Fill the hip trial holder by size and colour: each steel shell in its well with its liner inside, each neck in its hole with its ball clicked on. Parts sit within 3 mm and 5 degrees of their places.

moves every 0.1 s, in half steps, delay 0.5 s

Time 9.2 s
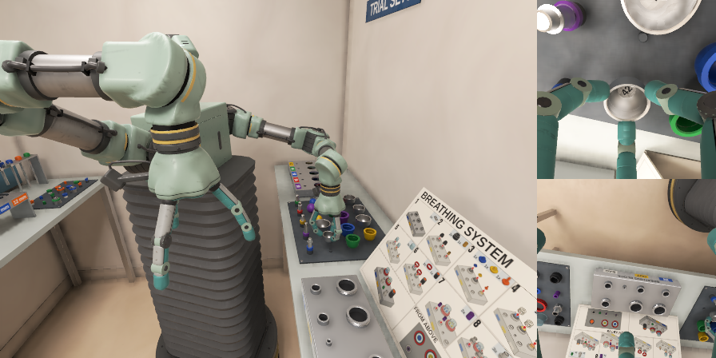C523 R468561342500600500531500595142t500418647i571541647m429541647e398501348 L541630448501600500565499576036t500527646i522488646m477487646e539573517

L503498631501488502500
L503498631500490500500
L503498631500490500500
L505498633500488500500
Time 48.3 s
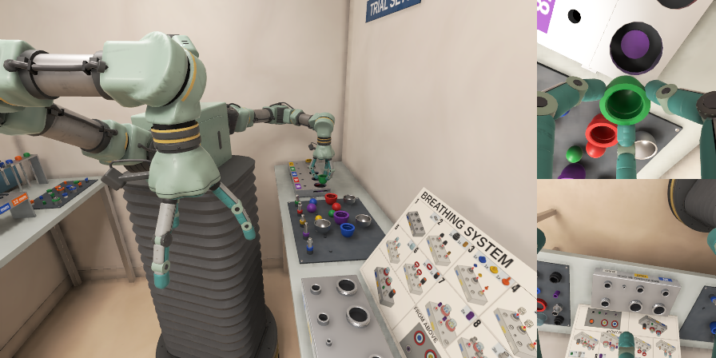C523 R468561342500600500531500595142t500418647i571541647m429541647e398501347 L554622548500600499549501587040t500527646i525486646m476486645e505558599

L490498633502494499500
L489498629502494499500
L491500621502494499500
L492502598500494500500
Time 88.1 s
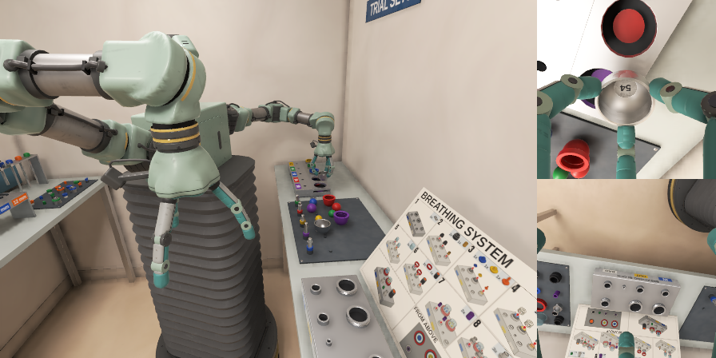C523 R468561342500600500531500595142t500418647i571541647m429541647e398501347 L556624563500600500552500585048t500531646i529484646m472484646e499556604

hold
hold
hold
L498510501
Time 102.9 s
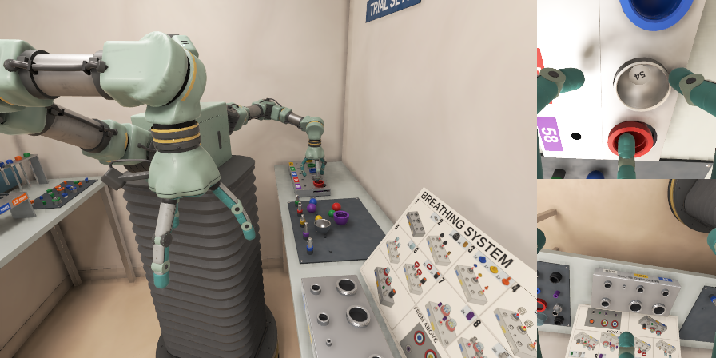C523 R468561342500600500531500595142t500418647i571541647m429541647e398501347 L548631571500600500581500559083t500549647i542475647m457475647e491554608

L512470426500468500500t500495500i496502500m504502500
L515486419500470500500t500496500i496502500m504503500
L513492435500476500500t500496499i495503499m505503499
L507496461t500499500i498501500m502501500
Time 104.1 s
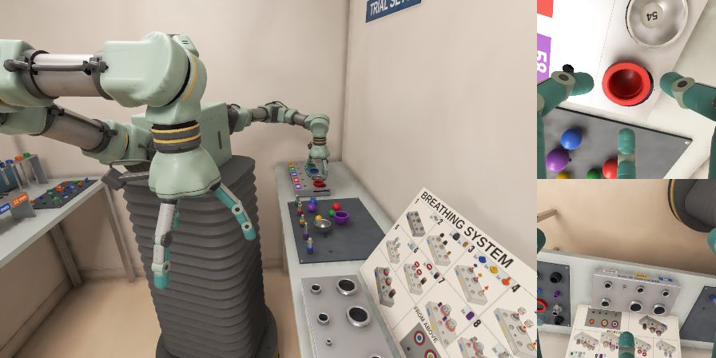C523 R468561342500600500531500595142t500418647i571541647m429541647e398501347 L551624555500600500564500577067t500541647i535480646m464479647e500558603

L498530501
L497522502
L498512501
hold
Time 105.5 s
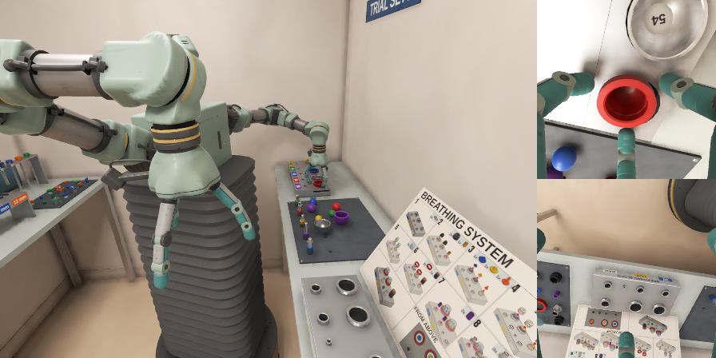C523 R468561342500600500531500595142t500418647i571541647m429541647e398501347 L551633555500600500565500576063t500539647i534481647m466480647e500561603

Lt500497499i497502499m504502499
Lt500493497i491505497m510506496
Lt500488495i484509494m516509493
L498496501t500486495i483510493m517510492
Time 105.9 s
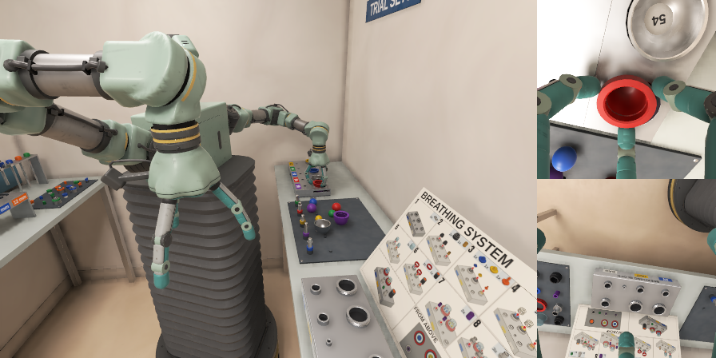C523 R468561342500600500531500595142t500418647i571541647m429541647e398501347 L551633555500600500565500576051t500533647i529483647m471483647e500561603

L498482501500496500500t500487496m516510493
L498466501500492500500
L498450501499486498500
L497444507500484500500
L497446524500488500500
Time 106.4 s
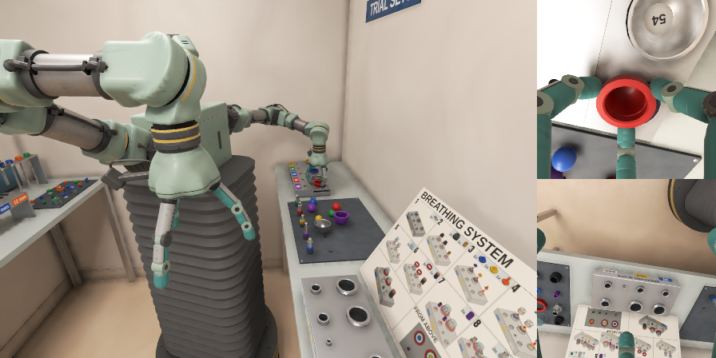C523 R468561342500600500531500595142t500418647i571541647m429541647e398501347 L551633555500600500565500576048t500531646i528484646m473484646e500561603

L498458543500492500500
L500474563500490500500
L504490573500484500500
L503500571500482500500
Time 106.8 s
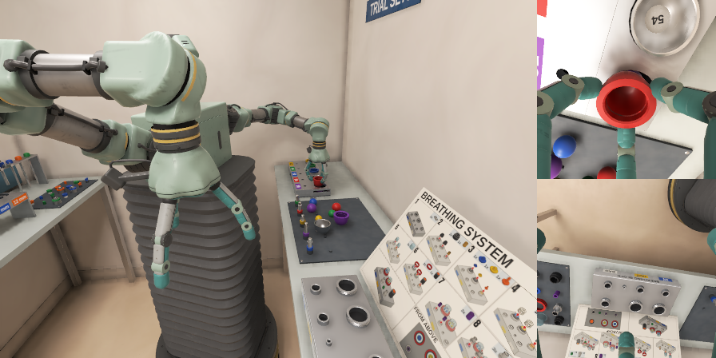C523 R468561342500600500531500595142t500418647i571541647m429541647e398501347 L551627555500600500560500580047t500532646i528484646m473484646e499559603

L502506559500484500500
L499504534
L499502516
hold
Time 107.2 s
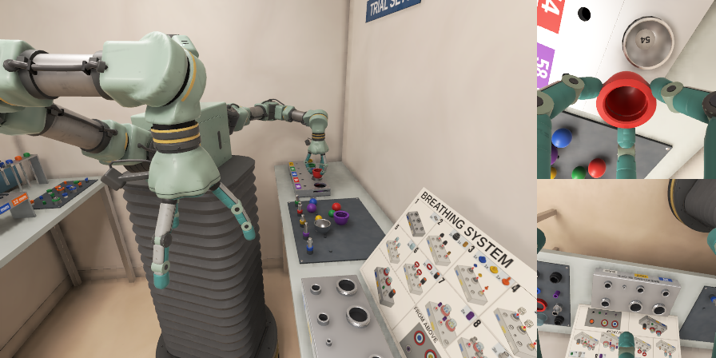C523 R468561342500600500531500595142t500418647i571541647m429541647e398501347 L551621564500600500554500584047t500532646i528484646m473484646e496555606

hold
hold
L497514499
L499530498
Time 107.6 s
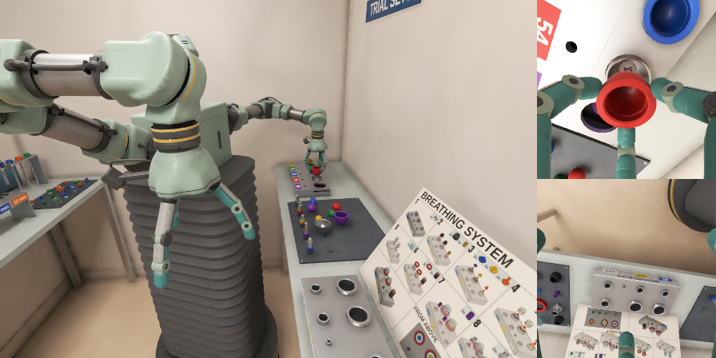C523 R468561342500600500531500595142t500418647i571541647m429541647e398501347 L551622573500600500547500588047t500532646i528484646m473485646e491553608

L499542498
L500540500
L498534501
L498524501
L497512499
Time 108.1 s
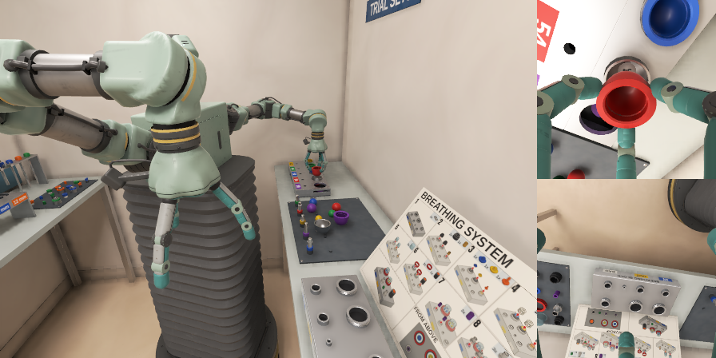C523 R468561342500600500531500595142t500418647i571541647m429541647e398501347 L551623573500600500547500588047t500532646i528484646m473485646e491553608

hold
hold
hold
L498498501t500493498i492505497m508505497
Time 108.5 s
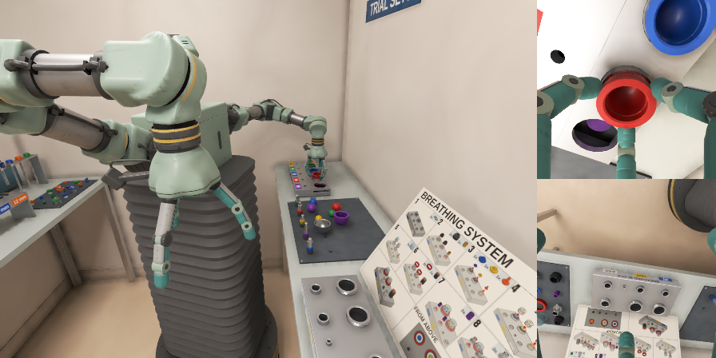C523 R468561342500600500531500595142t500418647i571541647m429541647e398501347 L552631573500600500547500588047t500532646i528484646m473485646e492555608

L498498501500502500500t500501500i499500500m501500500
L498498501500504500500t500502500i501499500m499499500
Lt500503500i502499500m498499500
L497498499500504500500t500503500i503498500m497498500
L497494499500504500500t500507500i507496500m493496500
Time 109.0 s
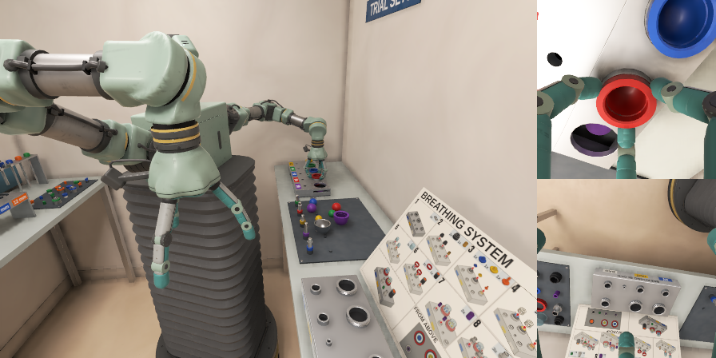C523 R468561342500600500531500595142t500418647i571541647m429541647e398501347 L552632573500600500547500588047t500532646i528484646m473485646e492556607

L496476498t500508500i507496500m492495500
L496456488
L493448454499502498500
L487452419
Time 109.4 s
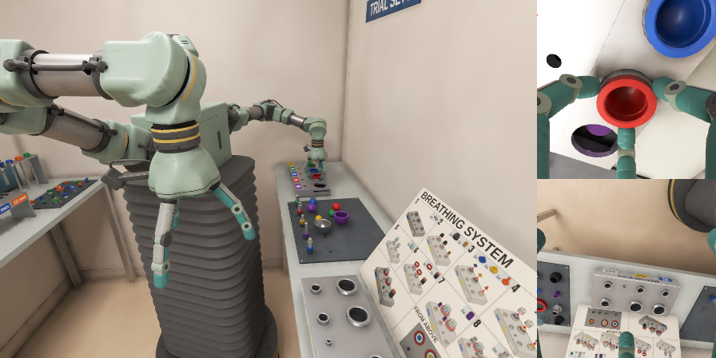C523 R468561342500600500531500595142t500418647i571541647m429541647e398501347 L552632573500600500548500587053t500535646i530483646m471483646e492556607

L485466391500502500500e548516471
L486480381e560520463
L485492377500502500500
L483498378500502500500
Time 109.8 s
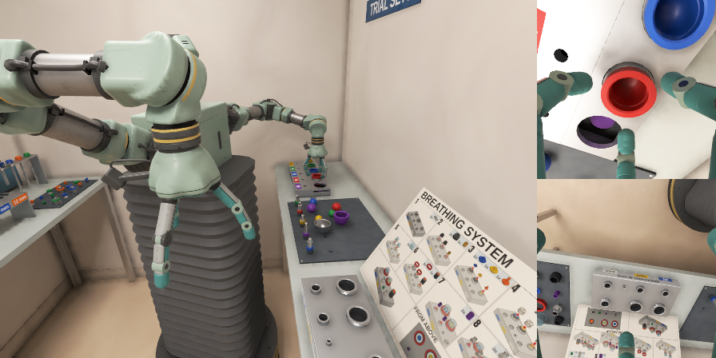C523 R468561342500600500531500595142t500418647i571541647m429541647e398501347 L551628572500600500550500587069t500542646i536479646m464479646e492555608

L483498378
L482498379500502500500
L483496378
L483496378
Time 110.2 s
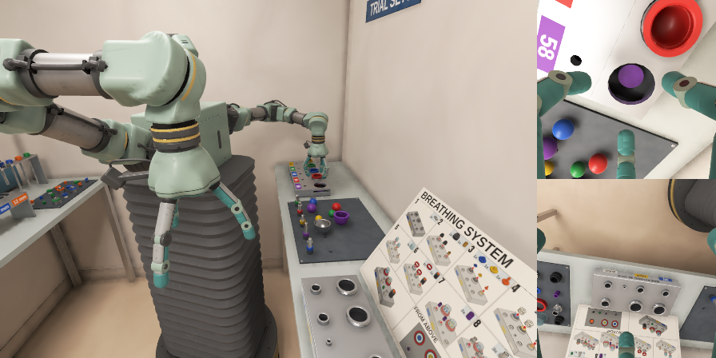C523 R468561342500600500531500595142t500418647i571541647m429541647e398501347 L549622552500600500551500586070t500543646i537479646m463478646e499557604

L485498379
L485498379500502500500
L485498379
L485498379
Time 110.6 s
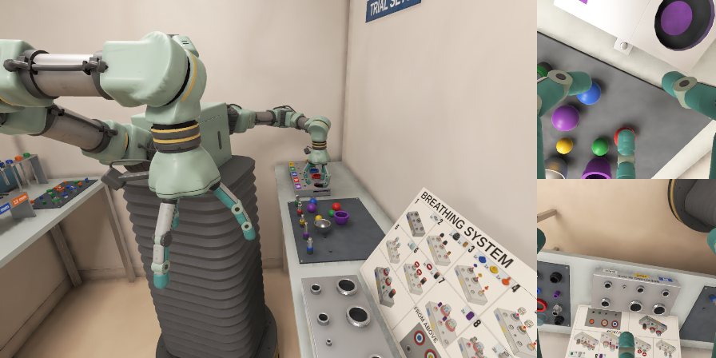C523 R468561342500600500531500595142t500418647i571541647m429541647e398501347 L547622530500600500552500585070t500543646i537479646m463478646e511562594

L485498379498502501500
L485498379
L485498384
L485498391499502498500
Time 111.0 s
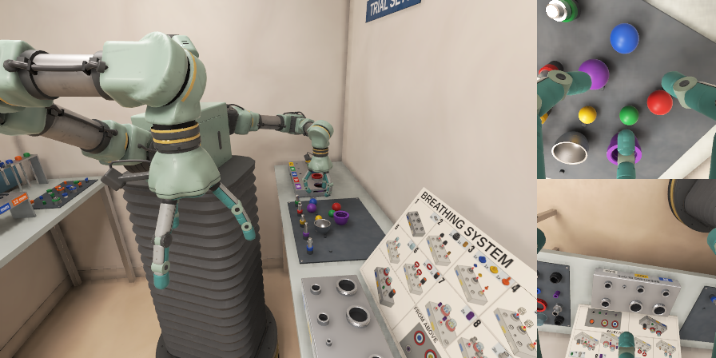C523 R468561342500600500531500595142t500418647i571541647m429541647e398501347 L544622508500600501553499585070t500543646i537479646m463478646e525568578

L487498411
L489498435
L493498466
L496496488
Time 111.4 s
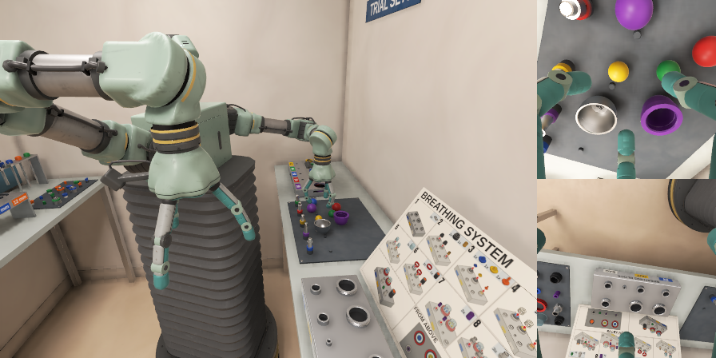C523 R468561342500600500531500595142t500418647i571541647m429541647e398501347 L542622485500600500553500585070t500543646i537479646m463478646e535571557

hold
hold
L499498503
hold
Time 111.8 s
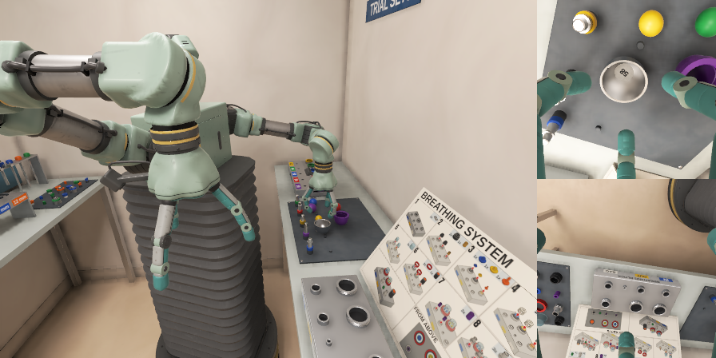C523 R468561341500600500531500595142t500418647i571541647m429541647e397501348 L540622469500600500554499584070t500543646i537479646m463478646e539572540

hold
hold
L499500506
hold
hold
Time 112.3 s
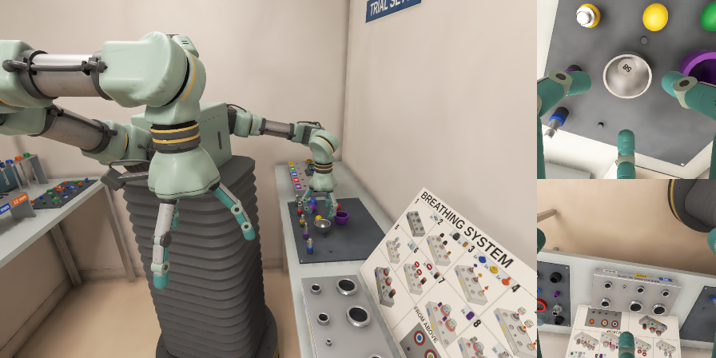C523 R468561342500600500531500595142t500418647i571541647m429541647e397501348 L540622468500600500554500584070t500543646i537479646m463478646e539572538

hold
L498516501
L498534501
L499548503
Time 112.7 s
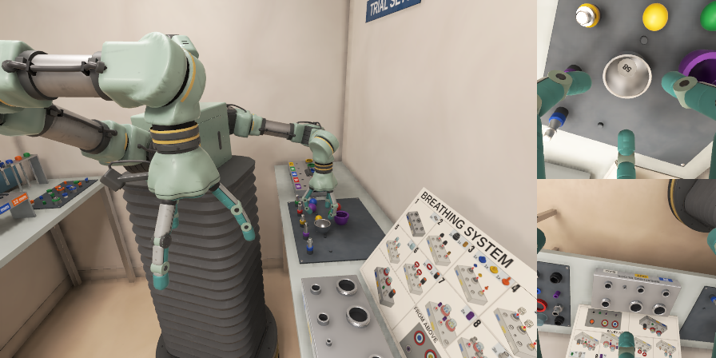C523 R468561342500600500531500595142t500418647i571541647m429541647e397501348 L540622469500600500554500584070t500543646i537479646m463478646e539572538

L499550503
L498544504
L498532504
L499518503
hold
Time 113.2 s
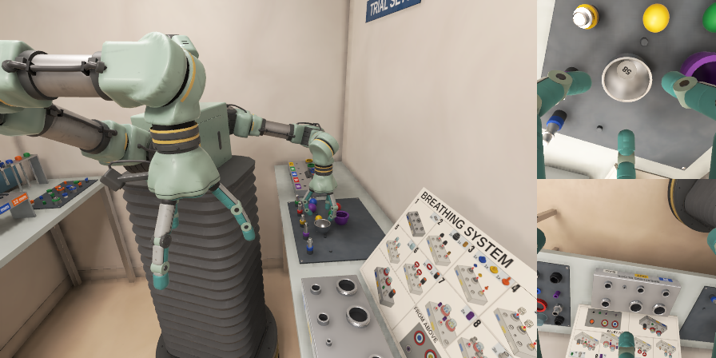C523 R468561342500600500531500595142t500418647i571541647m429541647e397501347 L540625469500600500554500584070t500543646i537479646m463478646e539574539

hold
hold
Lt500496500i497502500m503502500
Li496502500m504503500
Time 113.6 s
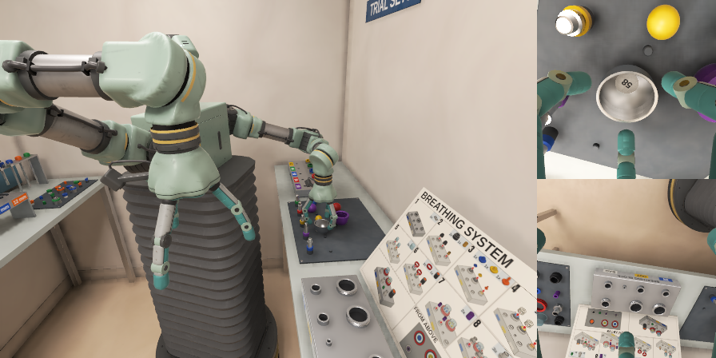C523 R468561342500600500531500595142t500418647i571541647m429541647e397501347 L540634469500600500554500584070t500543646i537479646m463478646e537579539

Lt500495500i496502500
Lt500495500i496502500m504503500
Lt500495500i496502500m504502500
Lt500496500i496502500m504502500
Lt500495500i496502500m504502500
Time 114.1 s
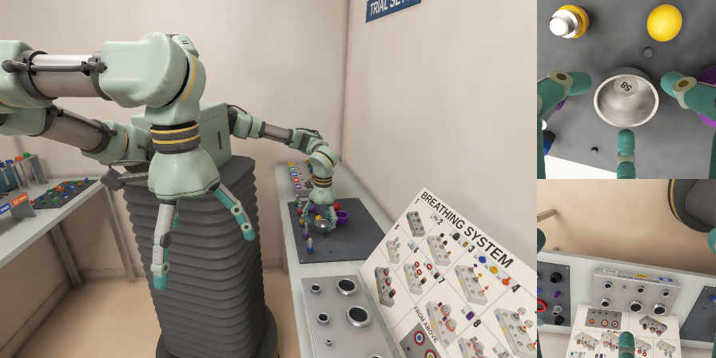C523 R468561342500600500531500595142t500418647i571541647m429541647e397501347 L540635469500600500554500584067t500541646i536479646m464479646e537580539

Lt500498500i498502500m502501500
Lt500494498i491505497m509505497
Lt500489496i485509494m515509494
L498494501t500487496i483510494m517510494
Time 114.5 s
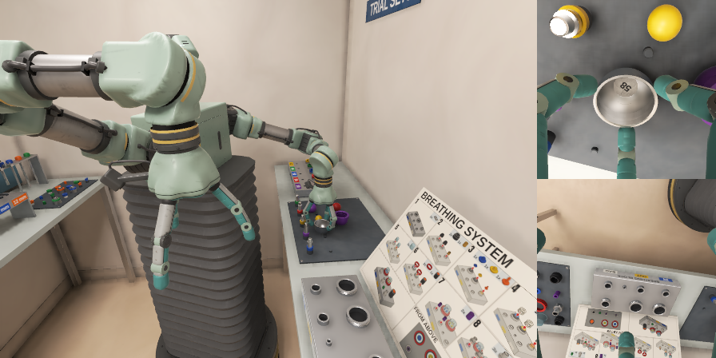C523 R468561342500600500531500595142t500418647i571541647m429541647e398501347 L540635469500600500554500584056t500535646i531482646m469482647e537580539

L498482501
L499466506
L502450523
L506442547i485509495
L509450576
L512464601
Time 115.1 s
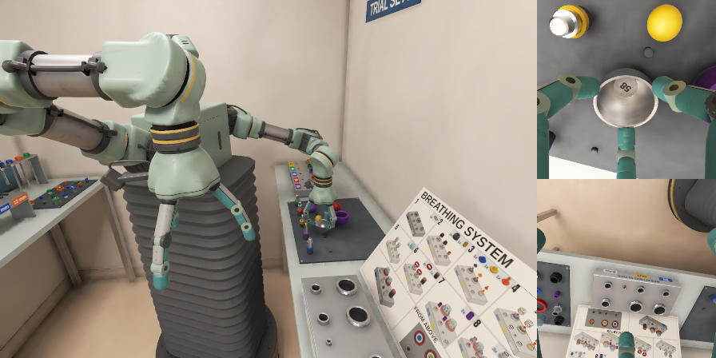C523 R468561342500600500531500595142t500418647i571541647m429541647e398501347 L540635469500600500554500584052t500534646i530483646m470483646e537580539

L515482616
L515490621
L515496621
L515498621
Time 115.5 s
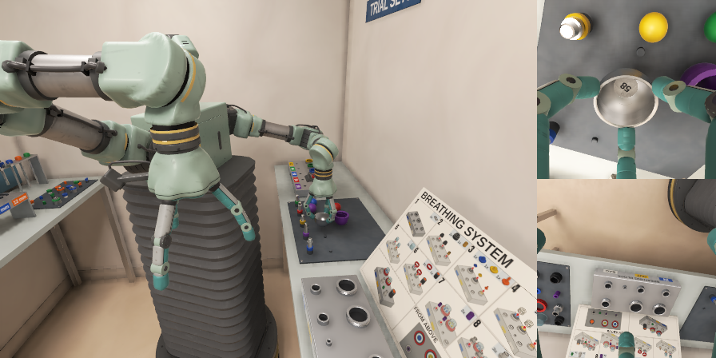C523 R468561341500600500531500595142t500418647i571541647m429541647e397501348 L540627472501600500554500584052t500534646i529483646m470483646e538575542

L515498621
L515498621
L515498621
L517498622
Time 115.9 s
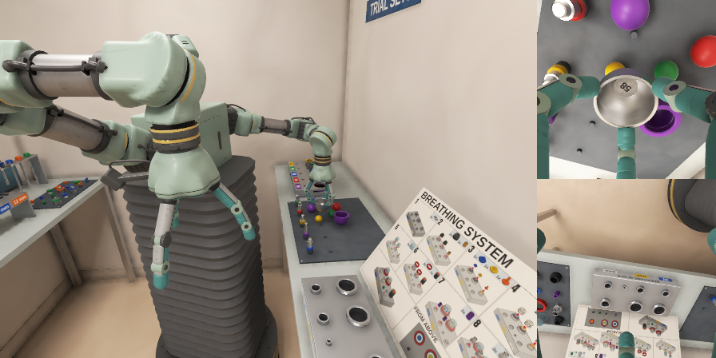C523 R468561342500600500531500595142t500418647i571541647m429541647e397501348 L543623491501600500554500584052t500534646i530483646m471483646e533571561

L518496621
L517496620
L515498613
L514500607
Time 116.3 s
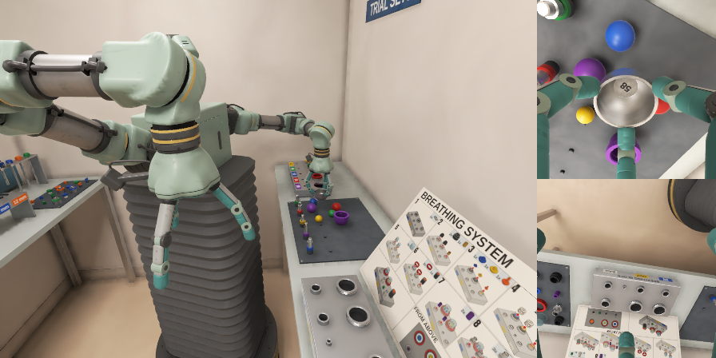C523 R468561342500600500531500595142t500418647i571541647m429541647e398501347 L546623513501600500554500584052t500534646i530483646m471483646e523567580

L510504588t500487496m515510495
L507504566
L503502537
hold
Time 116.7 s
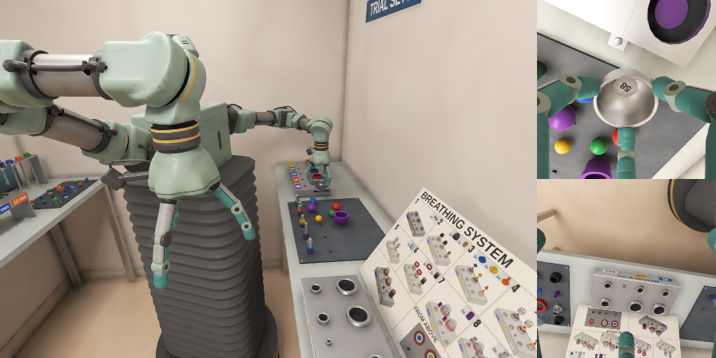C523 R468561342500600500531500595142t500418647i571541647m429541647e398501347 L550623535500600500554500584052t500534646i530483646m471483646e511562594

hold
hold
hold
hold
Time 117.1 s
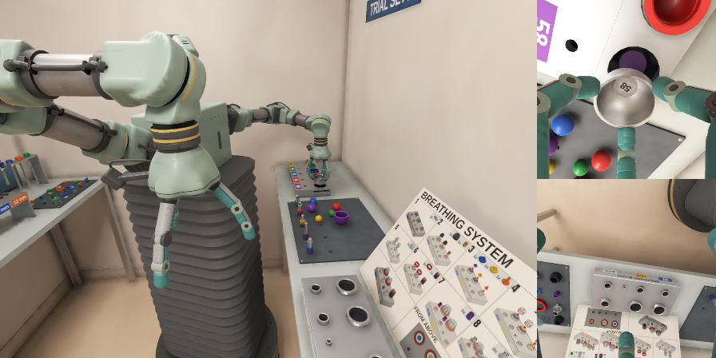C523 R468561342500600500531500595142t500418647i571541647m429541647e398501347 L552624552500600500554500584052t500534646i530483646m470483646e502559602

L497498499
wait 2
L497510499
L498524501
L498534501
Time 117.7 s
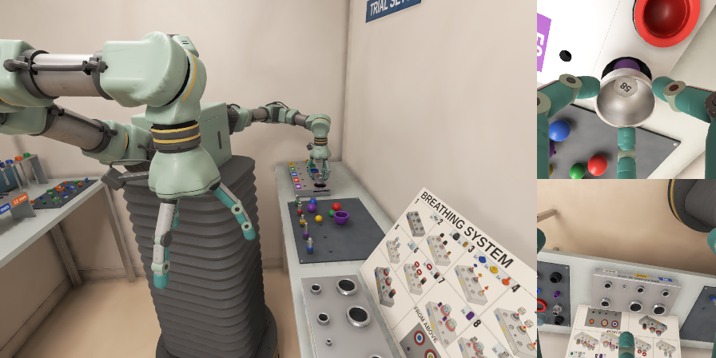C523 R468561342500600500531500595142t500418647i571541647m429541647e398501347 L552624554500600500554500584052t500534646i529483646m470483646e501558602

L500534500
L500528500
L500520500
L498510501
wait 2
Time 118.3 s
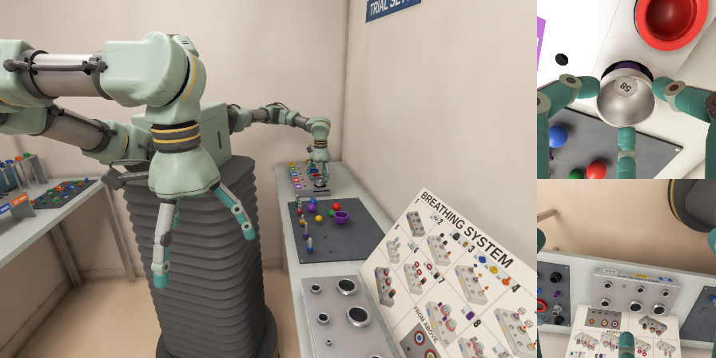C523 R468561342500600500531500595142t500418647i571541647m429541647e398501347 L552628554500600500554500584052t500534646i529483646m470483646e501559602

hold
L497498499500502500500t500493498i492504498m508505498
L497498499500504500500t500501500i499500500m501500500
Lt500502500i501499500m499499500
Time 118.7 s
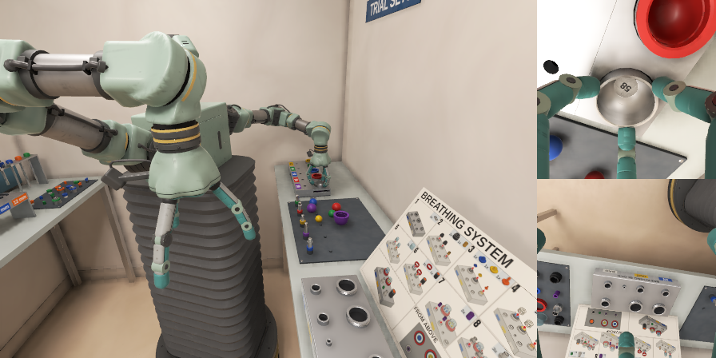C523 R468561342500600500531500595142t500418647i571541647m429541647e398501347 L552633554500600500554500584052t500534646i529483646m470483646e502561601

L498496501500504500500t500503500i502499500m498499500
L500496500500504500500t500503500i503499500m497498500
L499492498500504500500t500506500i506497500m495497500
L498476497
L498454487t500504500
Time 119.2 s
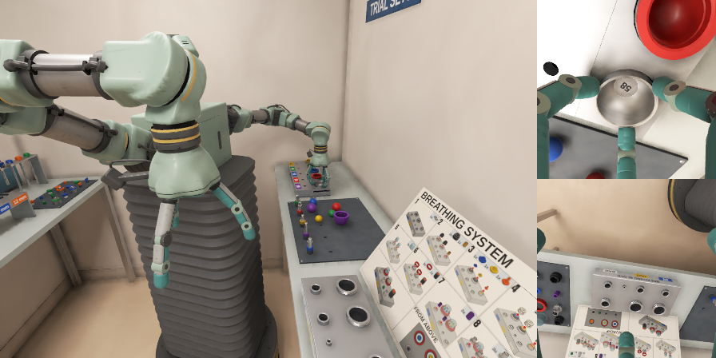C523 R468561342500600500531500595142t500418647i571541647m429541647e398501347 L552633554500600500555500584054t500534646i530482646m470483647e501561602

L502442457m498499500
L506442418500498500500
L509460389
L511476376e581516427
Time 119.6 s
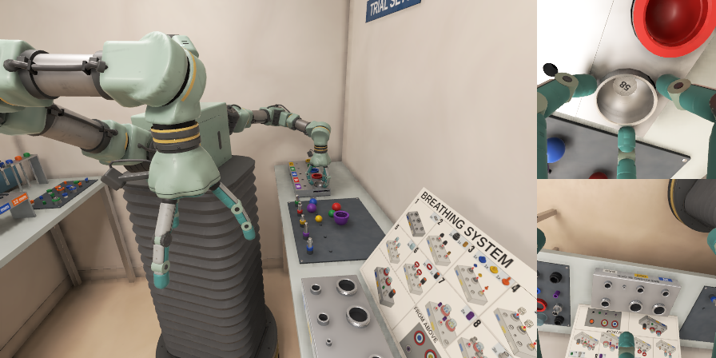C523 R468561342500600500531500595142t500418647i571541647m429541647e398501347 L552633553500600500557500582062t500539646i533481646m466481647e502561601

L509490372
L511494371500498500500
L509498372
L510498374
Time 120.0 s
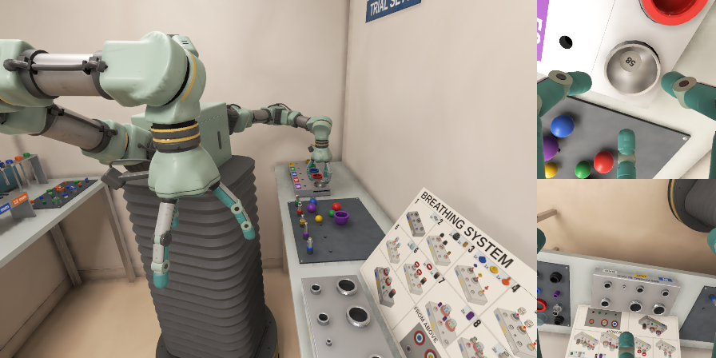C523 R468561342500600500531500595142t500418647i571541647m429541647e398501347 L553624547500600500557500582069t500543646i537479646m463479647e505560599

L510498374500498500500
L510498374
L509498377
L509498387499498498500
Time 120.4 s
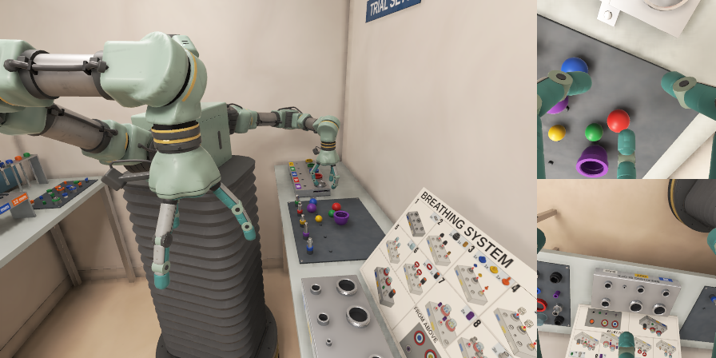C523 R468561342500600500531500595142t500418647i571541647m429541647e398501347 L555621524500600500556500583069t500543646i537479646m463479647e520564585

L507496408
L505496431
L503498462
L500498486
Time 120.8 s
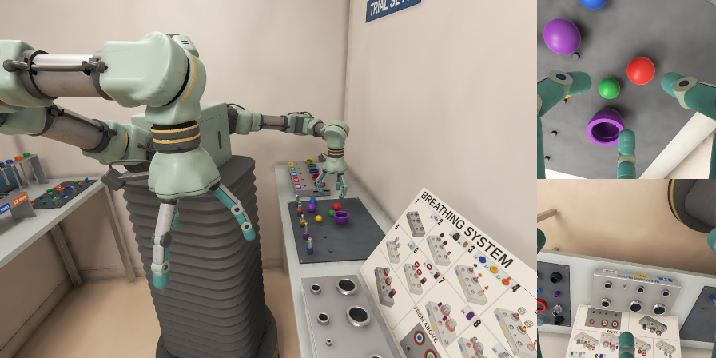C523 R468561342500600500531500595142t500418647i571541647m429541647e398501347 L557621500500600501555500583069t500543646i537479646m463479647e532567566

hold
hold
hold
hold
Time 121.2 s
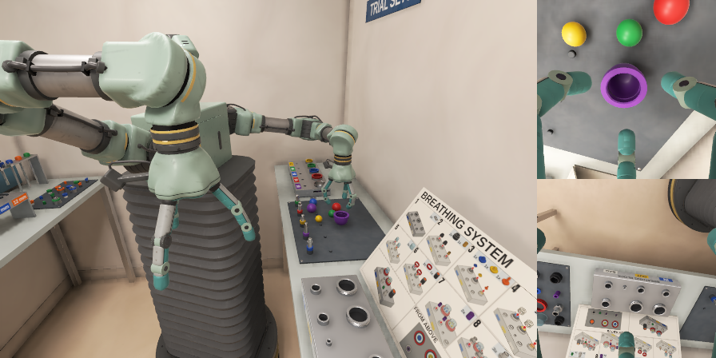C523 R468561341500600500531500595142t500418647i571541647m429541647e397501347 L559621482500600501554499584069t500543646i537479646m463479647e538568549

hold
L499498503
L501498504
hold
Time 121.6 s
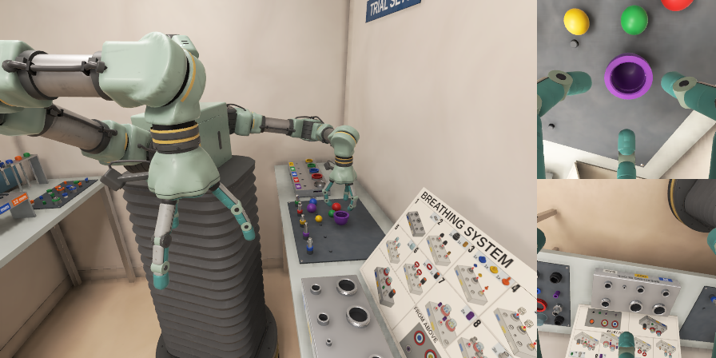C523 R468561342500600500531500595142t500418647i571541647m429541647e397501347 L559621480500600500554500584069t500543646i537479646m463479647e538568547

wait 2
L498516504
L498534504
L498550504
L499552503
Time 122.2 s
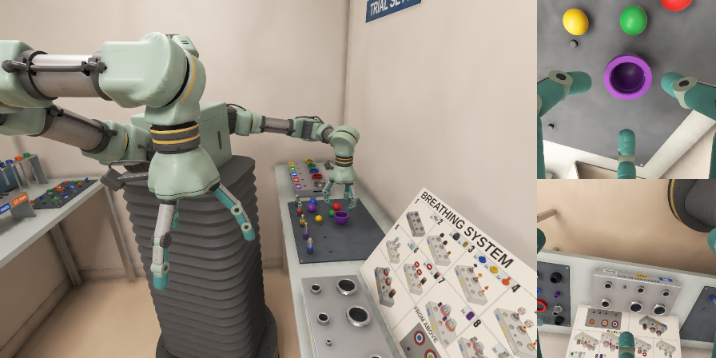C523 R468561342500600500531500595142t500418647i571541647m429541647e397501347 L560621480500600500554500584069t500543646i537479646m463479647e538568547

L499546503
L499534503
L499518503
hold
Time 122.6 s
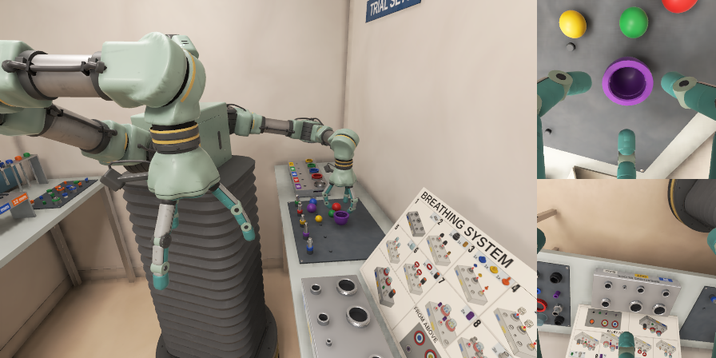C523 R468561342500600500531500595142t500418647i571541647m429541647e397501347 L559625480500600500555500584069t500543646i537479646m463479647e538570547

hold
hold
Lt500495500i496502500m504502500
hold
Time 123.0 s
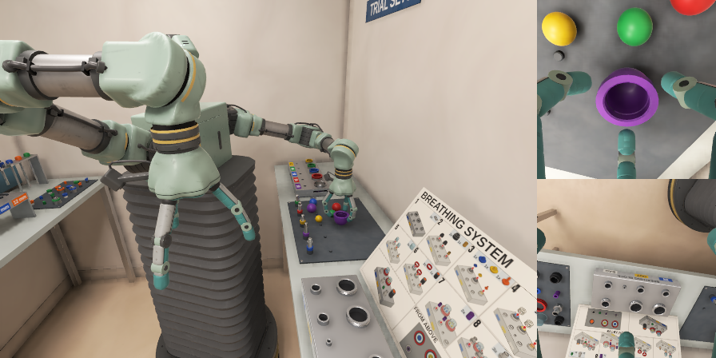C523 R468561342500600500531500595142t500418647i571541647m429541647e397501347 L560634480500600500555500584069t500543646i537479646m463479647e537575547

Li496502500m504502500
Lt500495500i496502500m504502500
Li496502500m504502500
Lt500495500i496502500m504502500
Lt500495500i496502500m504502500
Lt500498499i498502499m503502499
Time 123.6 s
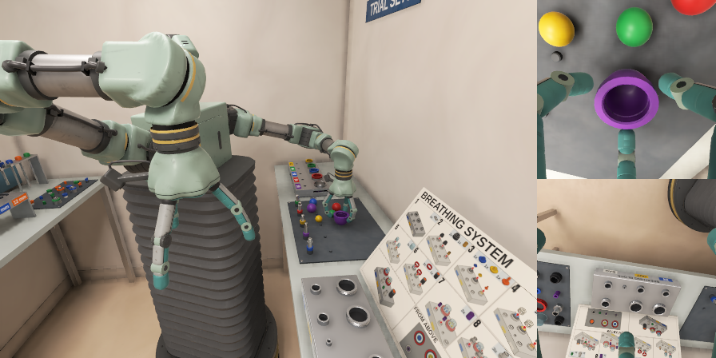C523 R468561342500600500531500595142t500418647i571541647m429541647e397501347 L560634480500600500555500584064t500539646i534480646m465480647e536575547

Lt500494498i491506497m510506497
Lt500489496i485509494m516509494
L498490501t500487496i483509494m517510494
L497474502m516509494
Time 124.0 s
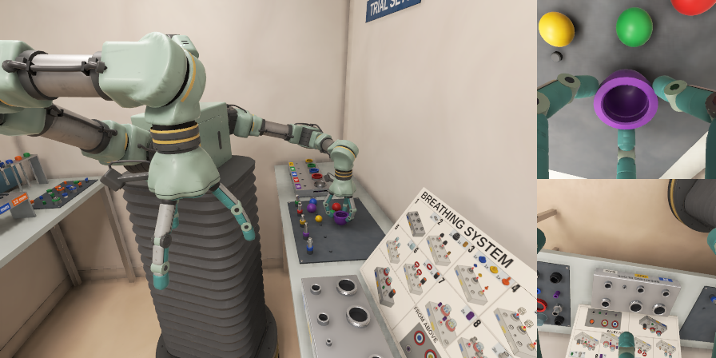C523 R468561342500600500531500595142t500418647i571541647m429541647e397501347 L560634480500600500554500584054t500534647i530482647m469482647e536575547

L498454511
L497438527
L493438553500498500500
L489446583
L487464608
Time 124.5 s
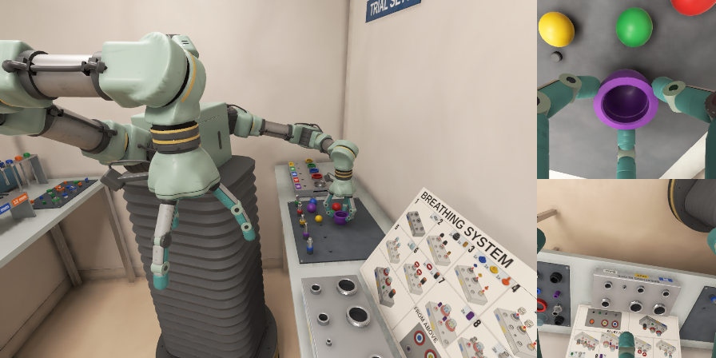C523 R468561342500600500531500595142t500418647i571541647m429541647e397501347 L560634480500600500554500584051t500533646i530483646m471483646e537575547

L488480620
L488492623498498501500
L485496622
L487496621
